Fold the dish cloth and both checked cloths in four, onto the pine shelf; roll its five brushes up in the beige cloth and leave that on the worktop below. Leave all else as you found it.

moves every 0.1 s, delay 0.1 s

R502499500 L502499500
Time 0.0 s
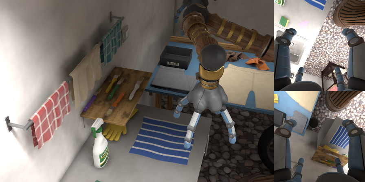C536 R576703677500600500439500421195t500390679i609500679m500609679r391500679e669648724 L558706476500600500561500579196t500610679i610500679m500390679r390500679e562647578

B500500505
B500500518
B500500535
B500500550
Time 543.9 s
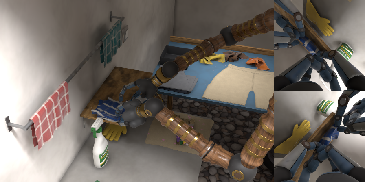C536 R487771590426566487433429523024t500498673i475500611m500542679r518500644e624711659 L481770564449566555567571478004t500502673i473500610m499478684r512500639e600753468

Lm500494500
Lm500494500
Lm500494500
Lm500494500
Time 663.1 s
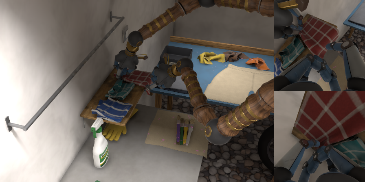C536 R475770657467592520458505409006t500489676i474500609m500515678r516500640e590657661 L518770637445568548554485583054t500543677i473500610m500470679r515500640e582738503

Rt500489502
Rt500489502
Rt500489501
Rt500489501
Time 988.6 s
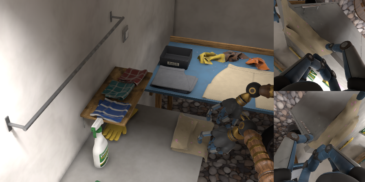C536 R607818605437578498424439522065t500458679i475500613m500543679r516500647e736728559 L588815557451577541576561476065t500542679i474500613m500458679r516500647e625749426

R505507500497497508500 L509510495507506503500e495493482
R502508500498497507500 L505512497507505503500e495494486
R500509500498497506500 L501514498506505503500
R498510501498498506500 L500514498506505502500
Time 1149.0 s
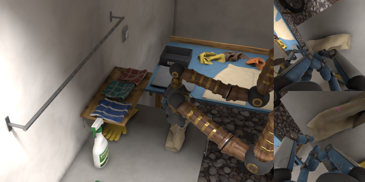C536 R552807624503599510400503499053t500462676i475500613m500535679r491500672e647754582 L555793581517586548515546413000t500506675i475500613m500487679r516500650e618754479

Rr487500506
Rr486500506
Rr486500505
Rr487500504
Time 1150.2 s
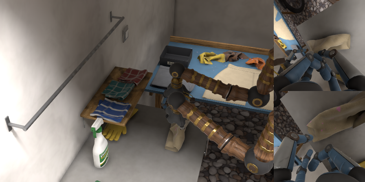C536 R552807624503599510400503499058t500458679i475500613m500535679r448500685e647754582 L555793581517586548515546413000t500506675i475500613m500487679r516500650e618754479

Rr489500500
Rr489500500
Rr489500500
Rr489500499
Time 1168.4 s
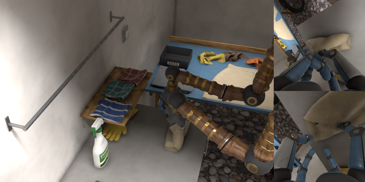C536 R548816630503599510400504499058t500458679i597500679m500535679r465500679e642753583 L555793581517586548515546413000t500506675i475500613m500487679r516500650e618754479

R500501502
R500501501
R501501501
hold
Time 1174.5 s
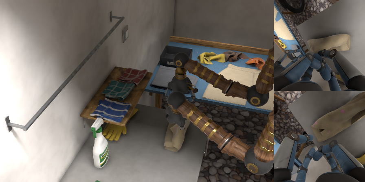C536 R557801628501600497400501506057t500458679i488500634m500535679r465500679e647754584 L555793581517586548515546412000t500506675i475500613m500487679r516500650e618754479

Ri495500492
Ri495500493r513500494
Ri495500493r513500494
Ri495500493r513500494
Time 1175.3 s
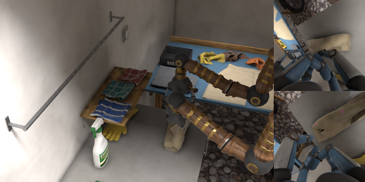C536 R557801628501600497400501506057t500458679i475500615m500535679r487500670e647754584 L555793581517586548515546412000t500506675i475500613m500487679r516500650e618754479

Rr509500495
Rr509500495
Rr508500495
Rr508500495
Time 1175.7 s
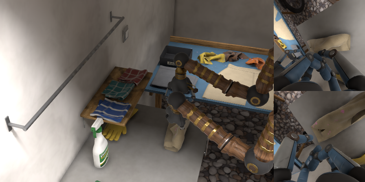C536 R557801628501600497400501506057t500458679i474500614m500535679r499500664e647754584 L555793581517586548515546412000t500506675i475500613m500487679r516500650e618754479

Rr508500495
Rr508500495
Rr508500495
Rr508500494
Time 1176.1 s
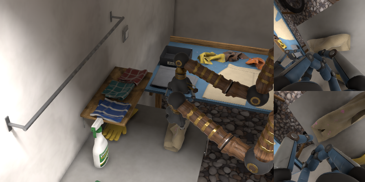C536 R557801628501600497400501506057t500458679i474500614m500535679r508500658e647754584 L555793581517586548515546412000t500506675i475500613m500487679r516500650e618754479

R503498496498501501500
R506497493496502501500
R508498492494502501500
R509498491493503502500
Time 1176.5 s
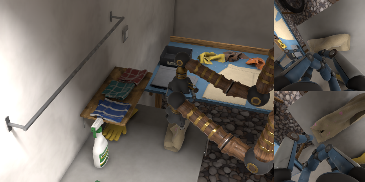C536 R558800627500600495400501507057t500458679i475500614m500535679r514500654e648754584 L555793581517586548515546413000t500506675i475500613m500487679r516500650e618754479

R509498489492504502500
R509498487491504502500
R509499486490504502500t500501499
R509499486490505503500t500502498
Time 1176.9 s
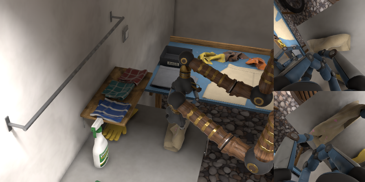C536 R561800623497599484401499512057t500458679i475500613m500535679r514500654e652755584 L555793581517586548515546412000t500506675i475500613m500487679r516500650e618754479

R508500485490505503500
R508502485489504503500
R507505485489504503500t500501500
R505507485489505502500
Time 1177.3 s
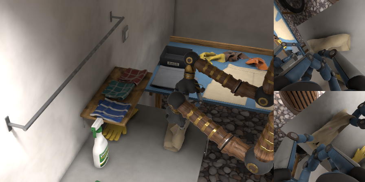C536 R565800616492595470402498520055t500460677i475500613m500535679r514500654e658755584 L555793581517586548515546412000t500506675i475500613m500487679r516500650e618754479

R504508485490505502500t500501499
R502509485491504503500t500502499
R500512485494502502500
R499514485t500501499
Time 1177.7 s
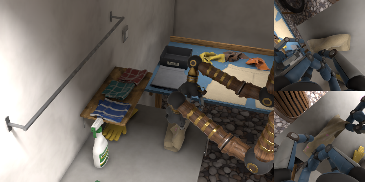C536 R566804609485588455404498528054t500461676i475500613m500535679r514500654e663755583 L555793581517586548515546412000t500506675i475500613m500487679r516500650e618754479

R498513486
R498512488
R499507492
R500502497
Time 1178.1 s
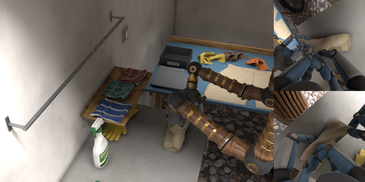C536 R565810603485587453404498528053t500462675i475500613m500535679r514500654e666756583 L555793581517586548515546412000t500506675i475500613m500487679r516500650e618754479

hold
hold
Rt500510500m500494501
Rt500505505
Rt500505505m500494501
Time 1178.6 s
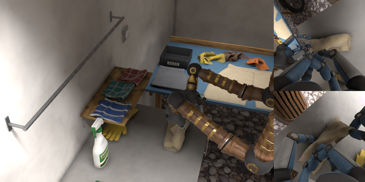C536 R565811602484587453404498528053t500462675i475500613m500535679r514500654e666756583 L555793581517586548515546412000t500506675i475500613m500487679r516500650e618754479

Rt500505504m500494500
Rt500505503m500494500
Rt500509501m500494500
Rt500512499m500494500
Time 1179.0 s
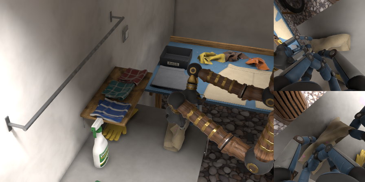C536 R565811602484587453404498528038t500471681i475500613m500528680r514500654e666756583 L555793581517586548515546412000t500506675i475500613m500487679r516500650e618754479

Rt500515496m500494500
Rt500517494m500494500
Rt500516493m500493499
Rm500492498
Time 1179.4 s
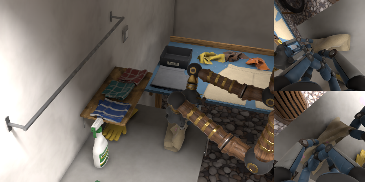C536 R565811602484587453404498528013t500488678i475500613m500520680r514500654e666756583 L555793581517586548515546412000t500506675i475500613m500487679r516500650e618754479

Rm500491497
Rm500491496
Rt500502498m500490495
Rm500489495
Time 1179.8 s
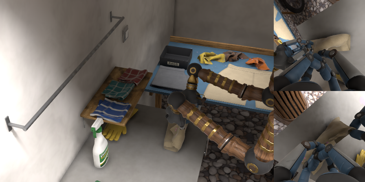C536 R565811602484587453404498528000t500496675i475500613m500515680r514500654e666756583 L555793581517586548515546412000t500506675i475500613m500487679r516500650e618754479

hold
hold
Rm500489494
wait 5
R501498500 L501498499
R501497500 L500496500
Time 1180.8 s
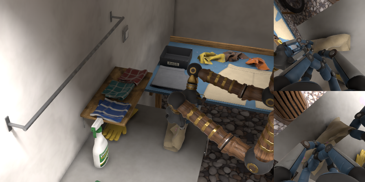C536 R565811602484587453404498528000t500495675i475500613m500514679r514500654e666756583 L555793581517586548515546412000t500506675i475500613m500487679r516500650e618754479

R500496501 L500495500
R500496502 L500495500
R501495502 L500494500
R500495502 L500493500
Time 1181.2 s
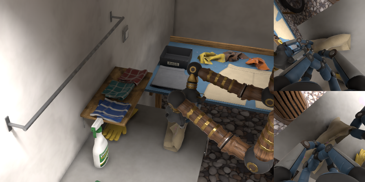C536 R565810603484587453404498528000t500495675i475500613m500514679r514500654e665756583 L554791582517586548515546412000t500506675i475500613m500487679r516500650e618754480

R499494502 L500492500
R500494502 L499492501
R500494502 L499493501
R499494502 L499493500
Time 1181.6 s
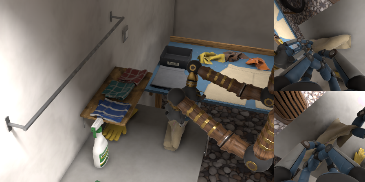C536 R564808604484587453404498528000t500495675i475500613m500514679r514500654e664756583 L554789582517586548515546413000t500506675i475500613m500487679r516500650e618754482

R498495501 L499493500
R498495501 L499494501
R499495501 L499494501
R499496500 L499494500
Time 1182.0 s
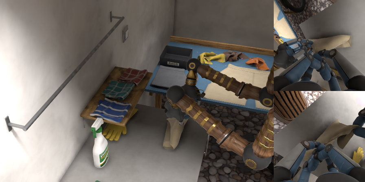C536 R563805606484587453404498528000t500495675i475500613m500514679r514500654e663755583 L553786583517586548515546413000t500506675i475500613m500487679r516500650e618754484

R499497500 L499495500
R499497500
L500498499
hold
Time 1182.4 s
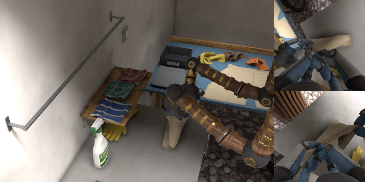C536 R563804607484587453404498528000t500495675i475500613m500514679r514500654e661755583 L552784584517586548515546413000t500506675i475500613m500487679r516500650e618753486

hold
hold
hold
hold
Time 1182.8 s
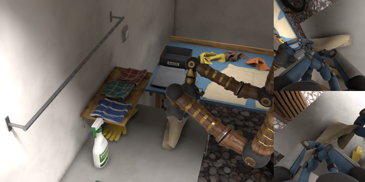C536 R563804607484587453404498528000t500495675i475500613m500514679r514500654e661755583 L552784584517586548515546412000t500506675i475500613m500487679r516500650e618753486

hold
hold
hold
hold
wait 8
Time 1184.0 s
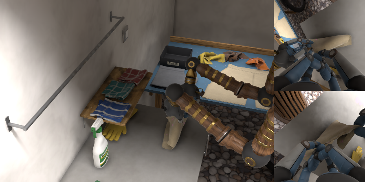C536 R563804607484587453404498528000t500495675i475500613m500514679r514500654e661755583 L552784584517586548515546412000t500506675i475500613m500487679r516500650e618753486

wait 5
R501499499500501501500
R501500499500502501500
R501501498501502501500
R501501498501502502500 L501500498
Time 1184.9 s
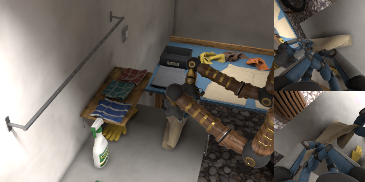C536 R563804607483587453404497529000t500495675i475500613m500514679r514500654e662755583 L552784584517586548515546412000t500506675i475500613m500487679r516500650e618753486

R501502499500502502500 L501501499
R501502499500502502500 L500501499
R500502499501503503500
R500502499501503503500 L499501499
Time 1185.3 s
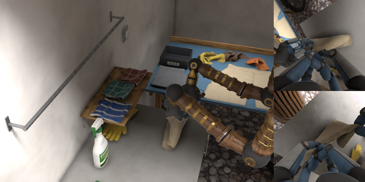C536 R563805607480587454405495532000t500495675i475500613m500514679r514500654e665756583 L552784584517586548515546412000t500506675i475500613m500487679r516500650e618753486

R501502499501503503500 L499502499
R501502499501504503500 L499502499
R500503499501504503500 L499502499
R500503499501503503500 L499502499
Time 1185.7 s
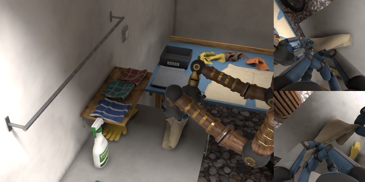C536 R562806607474586457407490536000t500495675i475500613m500514679r514500654e670755582 L552785584517586548515546412000t500506675i475500613m500487679r516500650e618753487

R500503499501503503500 L499503500
R499503500500504503500 L498503500
R499503500500504503500 L498503500
R499503499501504503500 L498503499
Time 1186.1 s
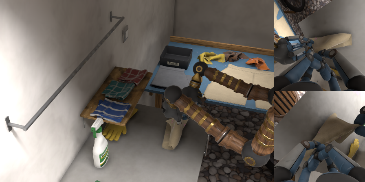C536 R561808607468585459410486542000t500495675i475500613m500514680r514500653e673755582 L551787585517586548515546412000t500506675i475500613m500487679r516500650e617753487

R499503499501503504500 L498503499
R498502500501503504500 L497503500
R497502501501503503500 L496504501
R495503501501503502500 L495505502
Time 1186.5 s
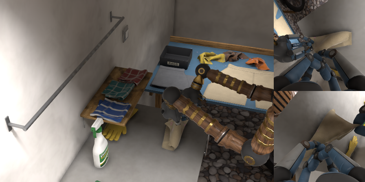C536 R560810607461584462413481546000t500495675i475500613m500514680r514500653e677755581 L549789585517586548515546412000t500506675i475500613m500487679r516500650e617753488

R494503502501503502500 L493504502499500501500
R493502502501503503500 L493504502
R494502502501503503500 L493503502
R494501501 L494503502
